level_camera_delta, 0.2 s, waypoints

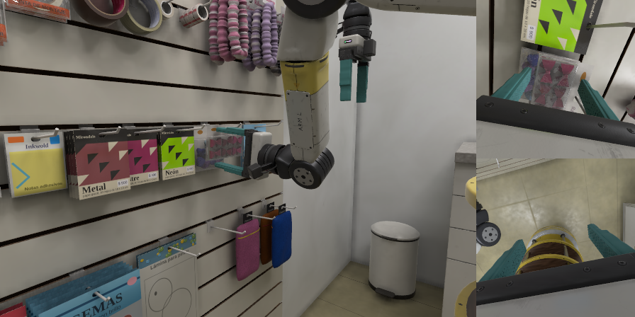R 304 -54 763, 0 100 0, 65 0 76, 110. L -46 74 761, -76 -10 64, 8 -99 -6, 84. Camera 1009, 0 14 99, 100 2 0

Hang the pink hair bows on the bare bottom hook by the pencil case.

R500500500 L496500503501500501500
